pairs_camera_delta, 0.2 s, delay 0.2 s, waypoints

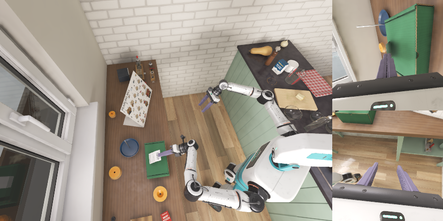R 297 -25 1310, -48 65 59, -20 -74 64, 64. L -43 325 1145, -86 35 37, 49 37 79, 0. Base. Camera 1306, 0 -50 -87

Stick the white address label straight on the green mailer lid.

R: position x=+0 y=+0 z=+1 rotation rx=+0.2 ry=+0.1 rz=+0.1 | L: position x=+6 y=+10 z=+16 rotation rx=+0.0 ry=-0.1 rz=-0.2 | base forward=-1 left=+0 turn_left=+0.0
